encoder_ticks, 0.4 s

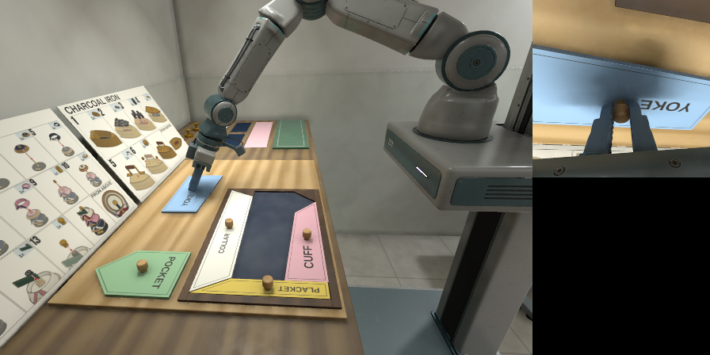R joints 17 60 23 89 -47 13 21, 718 14 33, 42 12 -90, -26 97 1, 17. Torso joints 585. Base. Camera 444 680 369, 9 -90 -42, -100 -9 -3
2239,2735,2310,3060,1510,2192,2285,17,585,0,0,2048

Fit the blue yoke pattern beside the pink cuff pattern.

2231,2675,2311,3113,1525,2194,2301,0,585,0,0,2048
